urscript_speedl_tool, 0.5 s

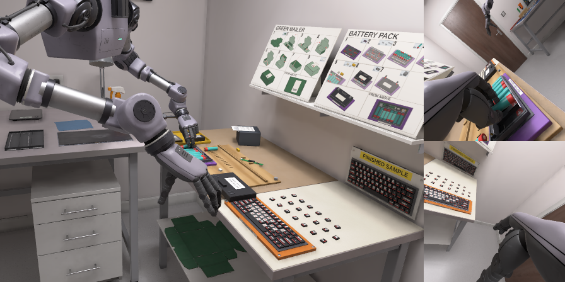R -29 377 696, 0 100 0, 100 0 -10, 96, tips 15 -12 123, 26 105 124, 5 106 125, -16 106 122, -40 102 103. L -72 539 1550, 28 94 -21, -31 30 90, 13, tips 15 -33 125, 22 -61 125, 5 -61 126, -12 -42 56, -28 -40 51. Base. Camera 593, 2 32 95, 100 -6 0

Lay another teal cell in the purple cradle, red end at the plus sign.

speedl(in_tool([0.000, 0.000, 0.000, 0.00, 0.00, 0.00]), a=5) # right
rq_move(0) # right
set_thumb([0.000, 0.000, 0.000]) # right
set_index([0.000, 0.000, 0.000]) # right
set_middle([0.000, 0.000, 0.000]) # right
set_ring([0.000, 0.000, 0.000]) # right
set_little([0.000, 0.000, 0.000]) # right
speedl(in_tool([0.007, 0.001, 0.012, 0.00, 0.00, 0.00]), a=5) # left
rq_move(255) # left
set_thumb([0.000, 0.000, 0.000]) # left
set_index([0.000, 0.000, 0.000]) # left
set_middle([0.000, 0.000, 0.000]) # left
set_ring([0.000, 0.000, 0.000]) # left
set_little([0.000, 0.000, 0.000]) # left
set_base([0.000, 0.000, 0.000])
